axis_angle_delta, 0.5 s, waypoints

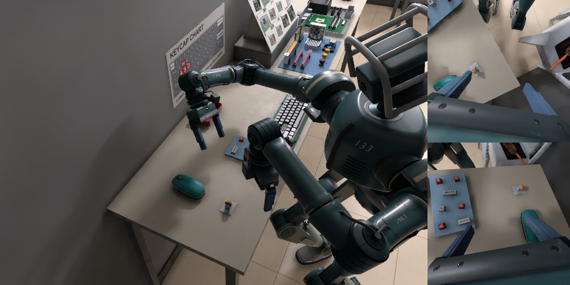R 449 -247 118, -14 59 -79, 73 60 32, 110. L 415 39 177, 0 0 -100, 0 100 0, 110. Base. Camera 691 535 916, -21 -68 -70, -94 33 -3

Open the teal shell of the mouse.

right position: 4.8 5.8 0.8; rotation: -0.98 0.04 -0.19 28.2
left position: 0.0 0.0 0.0
base: 0.0 0.0 0.0
